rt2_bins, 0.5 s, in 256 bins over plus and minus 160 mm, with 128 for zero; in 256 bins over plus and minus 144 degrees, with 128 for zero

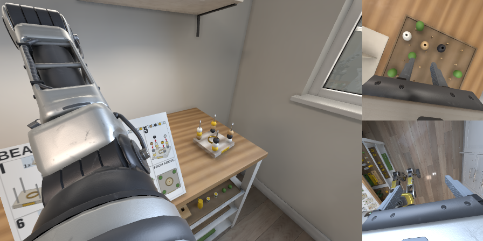R 305 -352 446, 0 0 -100, 0 -100 0, 110. L -149 644 85, -40 -8 -91, -19 98 0, 42. Base. Head 62 30. Camera 83 80 466, 41 77 -50, 88 -47 0

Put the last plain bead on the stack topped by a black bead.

0 128 128 128 128 128 128 0 87 120 115 128 128 133 158 128 128 128 128 128
